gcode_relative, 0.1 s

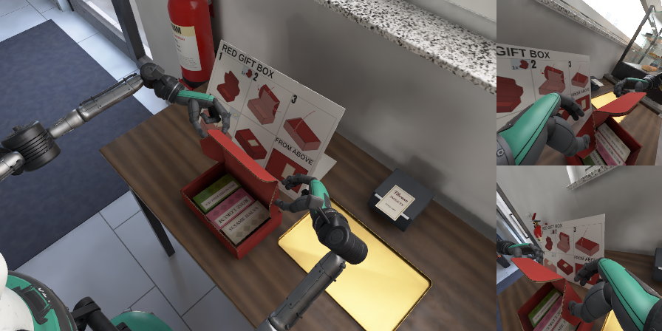R 596 -173 181, -17 80 -57, 98 21 1, 37, tips 14 21 124, 24 73 126, 6 73 125, -10 40 66, -22 39 60. L 630 80 181, -38 -73 -57, -88 47 -3, 35, tips 15 -22 124, 23 -72 125, 6 -72 125, -10 -40 66, -22 -39 59. Base. Camera 219 -409 925, 42 39 -82, 64 -77 -3

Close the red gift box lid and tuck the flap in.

T1 G91 G1 X-5.9 Y5.5 Z-1.8 A-0.3 B-0.8 C-0.2 S36.5
T2 G91 G1 X-6.5 Y-4.9 Z-1.5 A0.2 B-0.5 C-0.1 S35.1
